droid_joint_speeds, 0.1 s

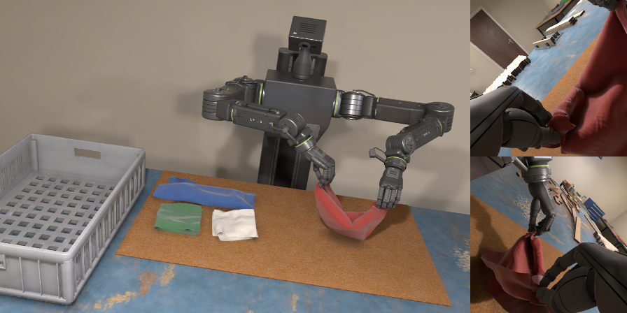R joints 96 17 -89 80 103 -50 -11, 554 91 168, 4 13 -99, 31 94 14, 0, tips 15 38 102, 17 51 104, 2 38 105, -11 40 102, -24 41 91. L joints 113 71 -117 115 66 -43 41, 544 277 117, 17 -5 -98, -95 25 -17, 0, tips 13 -39 105, 17 -54 105, 4 -51 105, -11 -46 102, -24 -48 92. Torso joints 618. Base. Camera 1856 -92 807, -91 -6 -41, -11 99 10

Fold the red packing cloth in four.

[0.04, 0.03, 0.00, 0.05, -0.03, 0.02, 0.07, 1.00, 0.000, 0.000, 0.000, 0.000, 0.000, 0.000, 0.000, 0.000, 0.000, 0.000, 0.000, 0.000, 0.000, 0.000, 0.000, 0.06, 0.05, 0.00, -0.08, 0.33, 0.02, -0.30, 1.00, 0.000, 0.000, 0.000, 0.000, 0.000, 0.000, 0.000, 0.000, 0.000, 0.000, 0.000, 0.000, 0.000, 0.000, 0.000, 0.000, 0.000, 0.000, 0.00]
